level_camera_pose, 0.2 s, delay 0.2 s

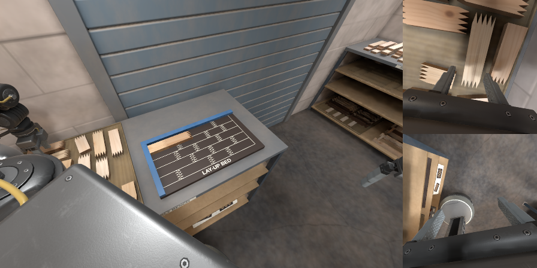R 509 417 162, 0 100 0, 88 0 -48, 110. L -678 568 399, -11 99 -5, -43 0 90, 58. Base. Head 29 49. Camera 648, 0 75 66, 100 0 0
R627604290500600500588500452110 L331642350489599495457500590058 B500500500 E500500

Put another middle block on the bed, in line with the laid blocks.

L317642347488599494458500591058
